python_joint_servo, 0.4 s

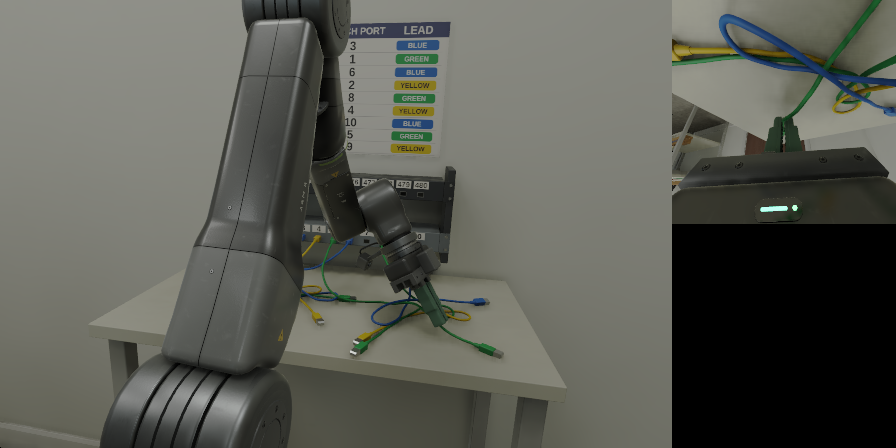R joints -14 35 99 -38 62 -53, 516 -65 835, -1 -57 -82, 100 -1 0, 3. Torso joints 312. Base. Camera -145 -244 1144, 84 50 -22, 51 -86 3
arm.servo_j([-0.245, 0.606, 1.724, -0.665, 1.088, -0.916])
arm.gripper.move(0.003)
torso.move(0.312)
base.move(0.000, 0.000, 0.000)

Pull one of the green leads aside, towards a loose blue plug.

arm.servo_j([-0.245, 0.601, 1.732, -0.669, 1.084, -0.921])
arm.gripper.move(0.043)
